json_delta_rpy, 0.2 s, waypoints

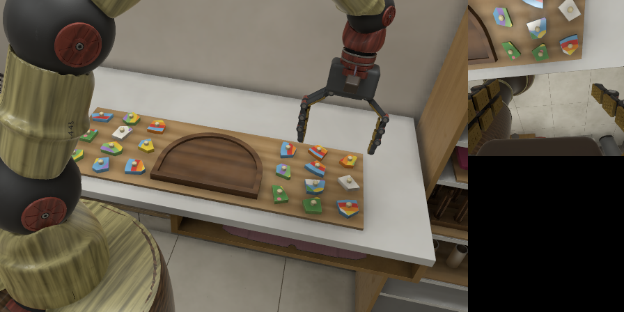R 508 -327 204, -20 -3 -98, 16 -99 0, 132. Base. Camera -235 -397 792, 69 28 -67, 42 -91 5

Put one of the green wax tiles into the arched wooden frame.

{"arm": {"position": {"x": 46.8, "y": 19.2, "z": -13.1}, "rotation": {"roll": -0.2, "pitch": 1.5, "yaw": 1.5}}, "base": {"forward": 0.0, "left": -0.2, "turn_left": 0.0}}
